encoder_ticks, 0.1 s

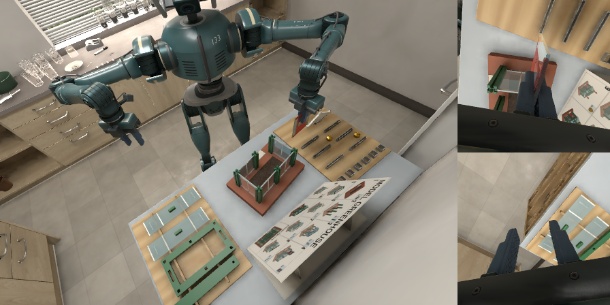R joints 100 74 -81 118 -79 104 -115, 369 -328 1093, 1 1 -100, 34 94 1, 40. L joints 98 63 -93 109 94 -93 -17, 430 294 1028, 0 1 -100, 89 46 0, 2. Torso joints 425. Base. Camera 930 -43 1641, -59 4 -81, 25 96 -13
3187,2893,1121,3391,1152,3233,742,40,3159,2761,992,3288,3120,989,1860,2,425,0,0,2048

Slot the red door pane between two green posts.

3183,2895,1118,3394,1149,3228,741,41,3175,2664,1004,3292,3151,982,1979,0,428,0,0,2048
